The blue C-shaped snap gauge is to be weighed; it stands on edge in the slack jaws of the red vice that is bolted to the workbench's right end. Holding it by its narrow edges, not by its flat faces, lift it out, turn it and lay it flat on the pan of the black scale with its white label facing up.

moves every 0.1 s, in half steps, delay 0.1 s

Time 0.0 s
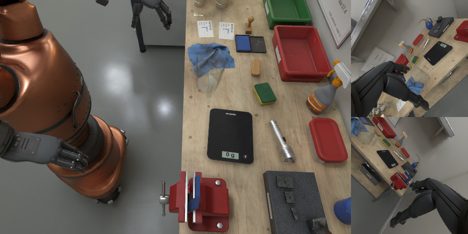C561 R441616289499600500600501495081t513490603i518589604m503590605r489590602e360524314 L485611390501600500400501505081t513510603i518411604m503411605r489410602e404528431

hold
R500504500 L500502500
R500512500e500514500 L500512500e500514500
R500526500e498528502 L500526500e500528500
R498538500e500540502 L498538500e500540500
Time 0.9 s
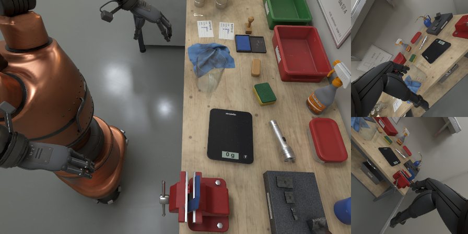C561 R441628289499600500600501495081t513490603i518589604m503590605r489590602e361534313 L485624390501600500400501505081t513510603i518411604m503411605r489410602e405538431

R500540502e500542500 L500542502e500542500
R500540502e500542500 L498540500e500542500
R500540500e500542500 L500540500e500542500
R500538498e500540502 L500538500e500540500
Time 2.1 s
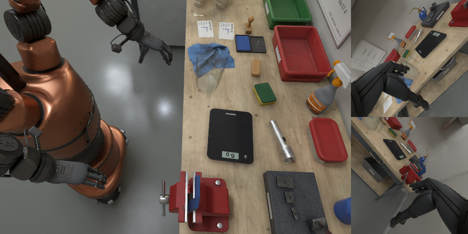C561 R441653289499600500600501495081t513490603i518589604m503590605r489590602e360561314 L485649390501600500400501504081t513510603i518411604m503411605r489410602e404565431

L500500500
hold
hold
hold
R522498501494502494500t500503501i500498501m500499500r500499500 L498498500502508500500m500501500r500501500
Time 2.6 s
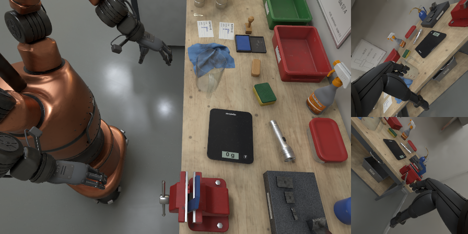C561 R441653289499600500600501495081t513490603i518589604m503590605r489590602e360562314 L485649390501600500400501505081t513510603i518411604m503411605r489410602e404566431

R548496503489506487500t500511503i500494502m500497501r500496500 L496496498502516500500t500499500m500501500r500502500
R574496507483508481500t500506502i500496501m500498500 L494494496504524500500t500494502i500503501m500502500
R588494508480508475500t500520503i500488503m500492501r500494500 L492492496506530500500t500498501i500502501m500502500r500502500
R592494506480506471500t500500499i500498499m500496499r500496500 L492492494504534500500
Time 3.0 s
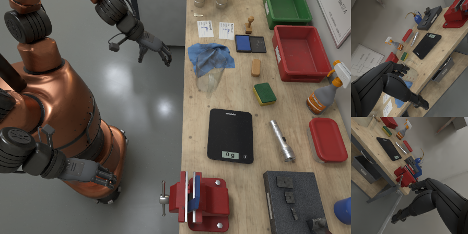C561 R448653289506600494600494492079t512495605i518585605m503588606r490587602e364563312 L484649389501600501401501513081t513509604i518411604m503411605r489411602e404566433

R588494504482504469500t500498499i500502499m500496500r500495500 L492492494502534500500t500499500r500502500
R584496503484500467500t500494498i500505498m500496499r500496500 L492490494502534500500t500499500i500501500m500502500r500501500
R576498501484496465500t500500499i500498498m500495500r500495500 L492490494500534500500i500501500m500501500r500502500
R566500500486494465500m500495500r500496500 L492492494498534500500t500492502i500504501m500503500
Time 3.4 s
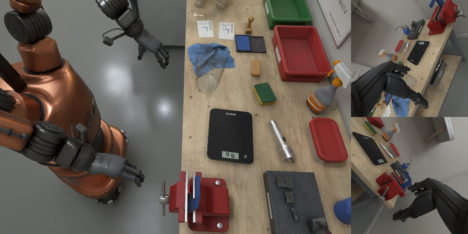C561 R471652289529593478594468492069t513499605i517579607m503582605r490581602e376566306 L482647388502600504408500540081t513507604i518414605m503413605r490414602e403566438

R558502496490492463500t500503500i500500499m500495500r500495500 L492492496498536500500t500498500i500500499r500502500
R551504493494490464500t500504500i500511499m500495500 L492490496496536498500t500493501i500501500m500503500
R543506493496490464500t500504500m500495500r500495500 L492490496494534498500t500482502i500507501m500507501r500502500
R535508492498490464500m500496500 L492490496494534498500t500502499i500497498m500501500
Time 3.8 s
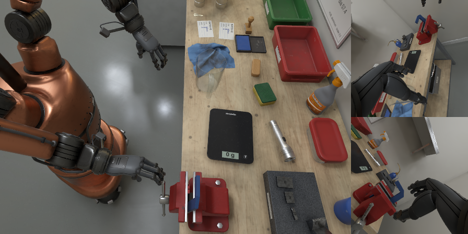C561 R483652289551582473585447499063t513501605i518578606m503576605r490576602e387572298 L481645387503600502420501560072t513502605i517420607m503416605r490415602e404568445

R531510490500488466500t500504500m500495500r500495500 L494492496492534498500t500505499i500494498m500501500r500502500
R525510490502486466500 L494490496490534497500t500509498r500502500
R519510489504486464500t500504500m500496500r500496500 L494490496488534497500t500503499i500494498m500501500r500503500
R513510489506488464500t500503500m500497500 L494490496488534497500r500502500
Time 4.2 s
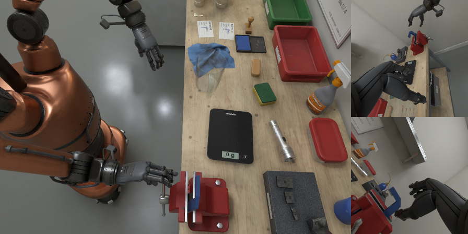C561 R492654287575563479565425507059t513506605i517586605m503570605r490570602e396582289 L480643386505600495440507580068t513501605i517422607m503419605r490418602e407572453

R511512487508488466500t500503500m500496500r500496500 L496490496486532495500t500499500i500494499r500502500
R507512486508488466500t500503500 L496490496486532495500t500488501i500499500m500504500
R505514486510488467500t500504500 L496490496484530495500t500497500i501497499m500503500r500502500
R503514486512488467500 L496490498482530493500t500498500i500502500m500501500
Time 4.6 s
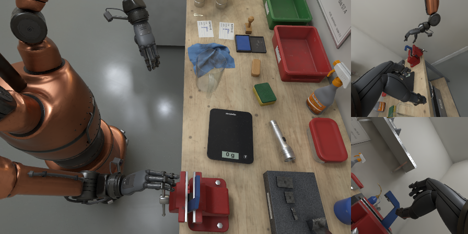C561 R495656285590542490543410508053t513510605i517586605m504565605r490566602e402596281 L479641384506599484461517591067t513499605i517418606m503420605r490420602e411580461

R505514486512488469500t500503500i500499501m500499500r500505500 L496490498482530493500t501486499i500506501m500505500r500502500
R525516488510490475500t501514498i500492502m500495499 L498490498482528493500t500501499i500503498m500502500r500502500
R547516489507494482500t500501500i500498500m499500500r500499500 L498490498482524493500t500495500i500496499m500503500r500502500
R555512493503496490500i500491499m500501500 L498494498486518495500t501485498i500505499m500506499
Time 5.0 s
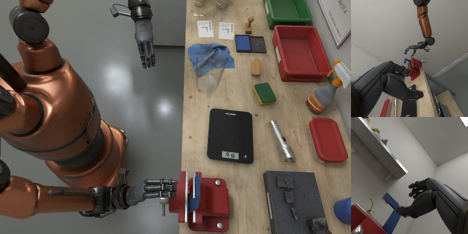C561 R498658282598521501521402503045t513516605i517583606m504563605r490569602e407611275 L478638383506595470483530594052t513489605i517425608m504425605r490422602e417589469

R546508497i500493499 L498496500490514495500t500505500i500500499m500499500
R526502498i500492499 Lm500498500
Ri500489500 L498498500
Rt501513497i500494500m500497499 Li500499499
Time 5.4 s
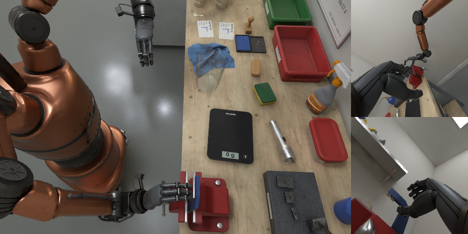C561 R508661281599517503517401502042t513514605i517574605m503564605r490565602e412618276 L478637383506593462494538592053t513491605i517425606m504426605r490424602e419595473

R498500500t502528492i500488499m500492498
R502500500t500501500i500495500m500498500r500496500
R512500499504500502500t499492502i500498500m500501501
R522498497506500504500t499489503i500496500m500499501r500495500
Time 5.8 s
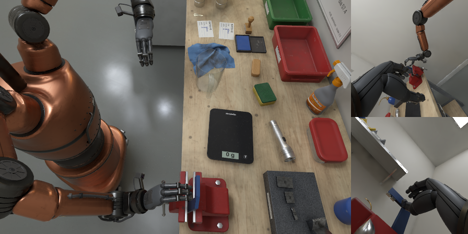C561 R508661281599517503517401502017t514531601i517562605m504559604r490565602e412618276 L478637383506593463494538592059t513496605i517425605m504425605r490424602e419595472

R524500498504500504500t500503500i500497499m500499500r500496500
R522502497t500500501i500496500m500497500
R514502499t501509498i500495499
Rt500497500i500499500
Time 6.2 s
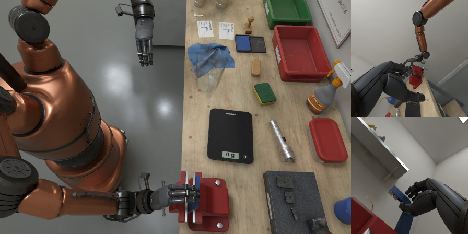C561 R513661281598519504519402499023t513523604i517559605m504559605r490559602e414619277 L478637383506593463494538592059t513497605i517424605m504425605r490424602e419595472

hold
Rt499500501i500498501m500496500r500495500
Rt500502501
Ri500496500m500495500r500495500
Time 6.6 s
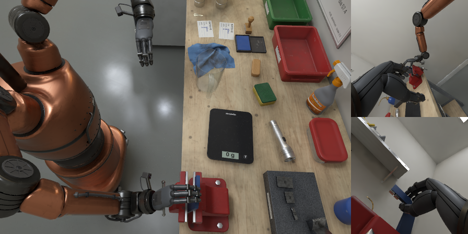C561 R514661281598519504519402499023t513522604i517557605m504557605r490558602e415620277 L478637383506593463494538592059t513497605i517424605m504425605r490424602e419595472

Rt500504500i500494500m500501500r500495500
Rt500505500i500499500m500501500r500495500
Rt500501500i500498500m500499500r500496500
Rt501513495i500490496m500494498
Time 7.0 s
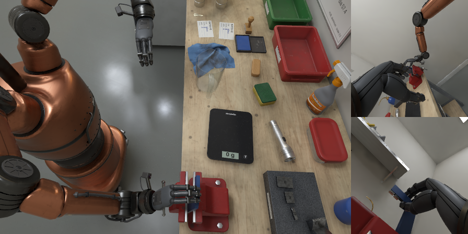C561 R513661281598519504519402499017t513526605i517555606m503556605r490551602e415620277 L478637383506593463494538592059t513497605i517424605m504425605r490424602e419595472

Rt503527488i499482493m500490497r500495498
Rt505535480i499477489m500488495r500493497
Ri499478490
Rt505534481i499477490m501488495
R500500500
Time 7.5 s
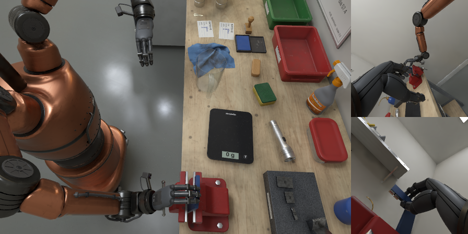C561 R514661281598519504519402499013t514528604i521553605m503554605r489548602e415620277 L478637383506593463494538592059t513497605i517424605m504425605r490424602e419595472

Rr501496499
R500498502 L500500500498502500500m500499500
R498492508500500496500 L500498502496504498500
R495488518501500490500 L500496504494508494500t500501500m499500500
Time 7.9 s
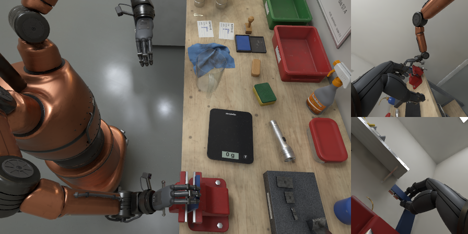C561 R514661281598519504519402499013t514528604i519553605m504554605r489548602e415620277 L478637383506593462494538592059t513497605i517424605m504425605r490424602e419596473

R489486539499500482500 L500496506491512489500m500501500
R486484559500500476500 L501496510485516487500t500501500i500501500m500501500r500501500
R488476567501500478500 L501494510483518487500t500496500i500504500m500502500
R490462563501500482500t502535480m500490496r501499499 L501494510483518485500t500499500i500501500m500501500
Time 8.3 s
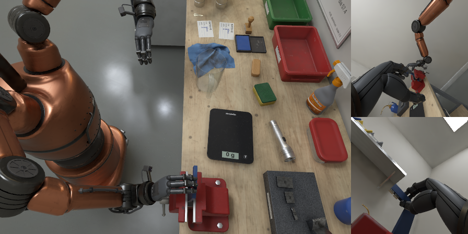C561 R512659289600508504508400499013t515527604i519553605m504552605r489546602e417622278 L478636384508589455505545589060t513497605i517425605m503425605r490424602e421601476

R493442554 L499492508483518483500t500494500i500504500m500502500
R495426548498498498500 L499494508483518485500t500500499i500499500m501500500r500501500
R491420552500492502500 L498494508483518485500m500499500
R484426561502484504500e475436508 L499494508483516483500t500502500m500499500
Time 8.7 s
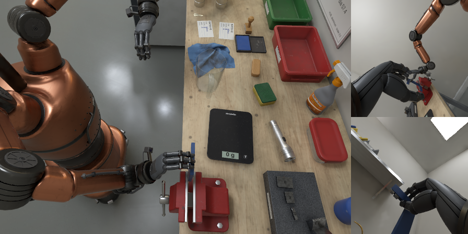C561 R511649299600500504500400499013t514527604i519553605m503552605r490547601e418616281 L479635385511582444521553582054t513494605i517428605m503426605r490424602e424611479

R472434566502474506500 L501494508483516483500t500501500m499500500
R466442568501466508500 L500494506483516483500i500501500m500501500r500501500
R466448568503462508500 L500494504483516483500t500499500
R468454564505462508500 L500496506483516483500r500501500
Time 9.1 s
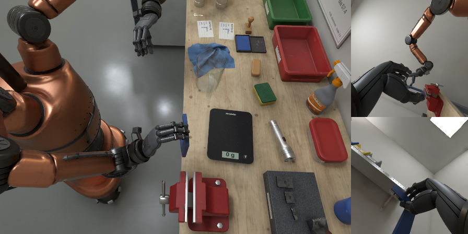C561 R506633315598504522505400498013t514527604i519553605m503553605r490547601e412602284 L479633386513571431540560570057t513495604i517426605m503426605r490425602e426621481

R470460558506464506500 L502496504483514483500m500501500
R473464554504464504500 L502496504483514483500t500498500i500501500r500501500
R473468552504462504500 L500494504483514481500t500499500m500501500
R475472551506462504500 L500496502483514481500t500499500r500501500
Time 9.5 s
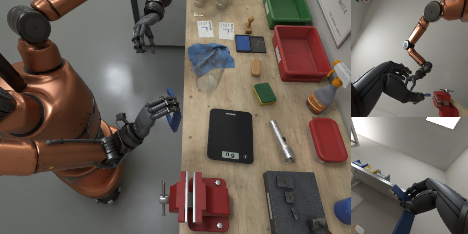C561 R499624329587508548511401496013t514527604i519553605m503553605r490547601e407594286 L479632387514560421555561557055t513494604i517427605m503427605r490426602e429629480

R475474549506464504500 L502496502483514481500m500501500
R477476547504464504500 L502496502483514481500t500499500i500501500r500501500
R477476545504462502500 L500494500483514481500m500501500
R479478543506462502500 L500494500483512481500r500501500
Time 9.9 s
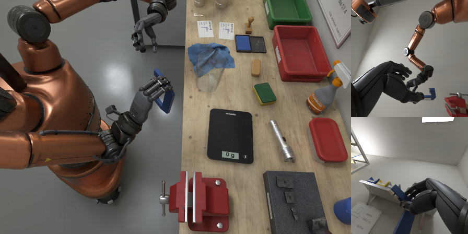C561 R493619341570509570516401496013t513527604i519552605m503553605r490547602e406591288 L480631387513548413569558542053t513494604i517428605m503428605r490427602e432636477

R479482541506464502500 L502496500485512481500t500499500m500501500
R479484541504464502500 L502496500485512479500r500502500
R481486541504464502500 L500496498483512479500t500494500i500503500m500502500
R481486541506462502500 L500498498483512479500t500499500i500501500m500501500
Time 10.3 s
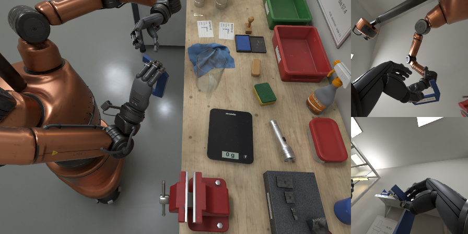C561 R488615351548507588518402498013t513527604i519552605m503553605r490547602e408591289 L480630387511535407581551529052t513493604i517428605m503428605r490428602e435641474

R481486541506462502500 L502496496485512477500t500494500i500504500m500502500
R482488539504464502500 L502496496485512477500t500501500i501500500m500501500
R484490537504464500500 L500496496485510477500
R484490537504464500500 L500496496487510479500i500499500
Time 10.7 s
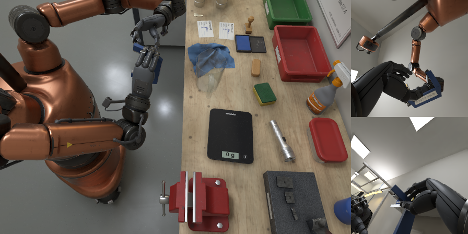C561 R484613359524504597520402499013t513527604i519552605m503553605r490547602e414594291 L480629386507524403590541517046t513489605i517431605m503430605r490429602e438644469

R484490537504464502500 L502496496489510479500
R484492533504466500500 L502498496489508481500
R488494527502474500500 L500498496491506485500
R493494520502482500500 L500498498495504490500
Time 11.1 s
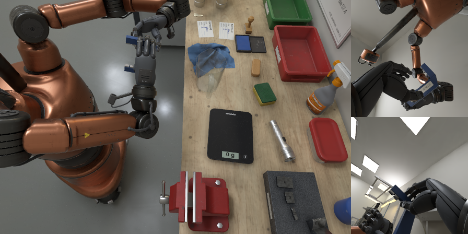C561 R479611368494501600521402502013t513527604i519552605m503553605r490548602e420599295 L481628385503513401597525506048t513491604i518430605m503430605r490429602e441645464

R493496510502490500500 L498498498498502494500
R496498502
hold
L498498500500500500500
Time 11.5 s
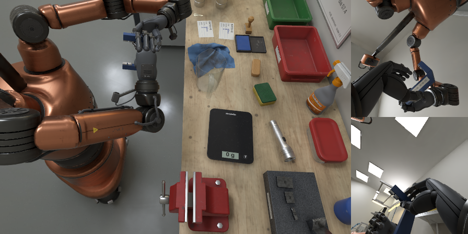C561 R478611371485500599521402503013t513527604i519552605m503553605r490548602e423600297 L481628385501510401598520503048t513491604i517430605m503430605r490429602e442645463

hold
hold
R498496500
L498498500
hold
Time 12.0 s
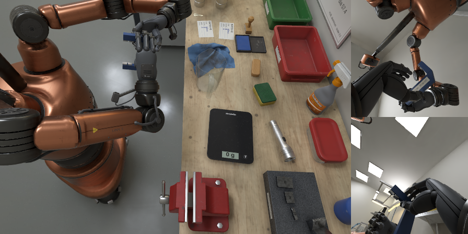C561 R478611371485500599521402503013t513527604i519552605m503553605r490548602e423600297 L481628385501510401598520503048t513491604i517430605m503430605r490429602e442645463

hold
hold
L501496486500502500500t500497500i500502500m500501500r499502500
L502496470t500489499i500506500m500503499r499505500
L500496462t500494500i500503500m500502500
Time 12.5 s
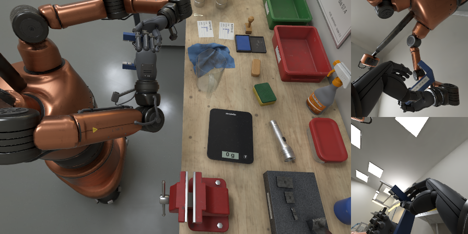C561 R478611371485500599521402503013t513527604i519552605m503553605r490548602e423600297 L481627383500510400598520502046t513489604i517431605m503431605r489430602e442645462

Ri498477489m501489494 L500496466500500502500t501484497i500510499m500506499r500505500
R498496502 L500498474t500499500i500502500m500501500
L499498478t501488498i500508499m500504500
Ri500479491m501490496 Lt499507501i500498500
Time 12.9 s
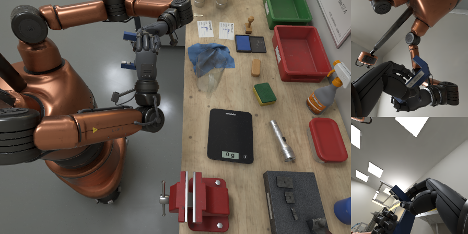C561 R478611371485500599521402503013t513527604i516552605m504552604r490547601e423600297 L481627376500510400598521502029t513478603i517438605m503435605r489436602e444644457

L500500496m500502500
Ri499478490 Lt499505501i500499500m500504500r500505500
Ri495477488 Li500499500m500504500
Lt501500500m500504500r500505500
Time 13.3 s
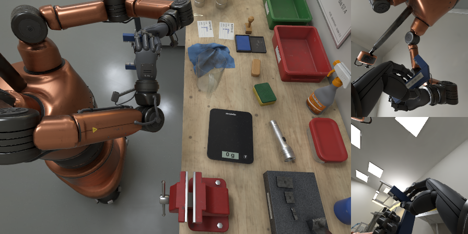C561 R478610371485500599521402503013t512526604i519551605m505553605r490548602e423600297 L482627375500510400598521502033t512483604i517438605m504439605r489439602e445644456

Rt506536480i499479490m499491496 Lt500501500m500504500r500505500
Lt500501500m500504500r500505500
Ri501480491 Lm500504500r500502500
R498498500i503482492m501491496 Lt500493499i500503500m500501500
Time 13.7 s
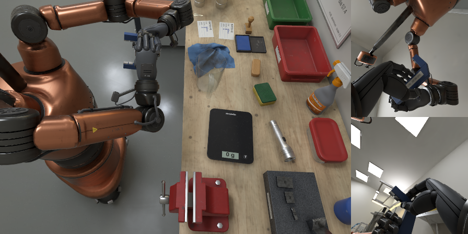C561 R478610371486500599521402503013t511526604i513551604m503552605r490548602e423600297 L481627375500510400598521502031t513484604i518437605m504443605r489444602e445644456

Lt502478494i500511498m500504498r501503499
Lt504466487i500518495m500508496r501505498
Rt506537480i498479490 L498498500t504467485i499517494m500512495r501507498
Lt504467485i499518494m500515494r500508497
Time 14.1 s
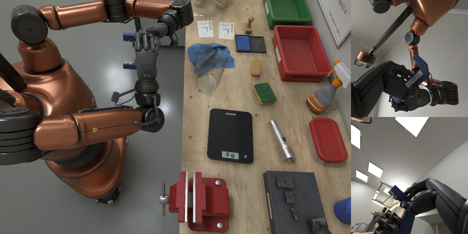C561 R478611371485500599521402503013t513526604i520551605m505552605r490548602e423600297 L482627375500510400598521502022t513478603i518443604m503442605r490442602e445644456

hold
Ri497478489
Lm501514495r501507498
hold
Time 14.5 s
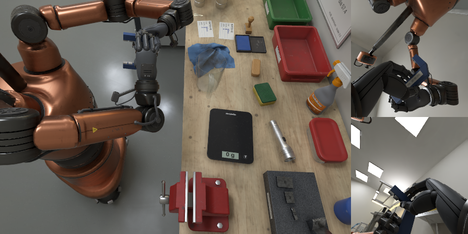C561 R478610371486500599521402503013t513526604i517551605m505552605r490548602e423600297 L481627374500510401598521502022t513478604i517443604m502443605r489443602e445644456

R498500500t505529487i500484494m499493498r500498499
Rt502511497i501494498m500498499r500499500
R500500500t500499500i502501500m501501500r500501500 L502500500
R500502500t500497500i501503500m501503500r500503500 L502500500
R500502496t501496500i501505500m501505500r500505500 L500500500
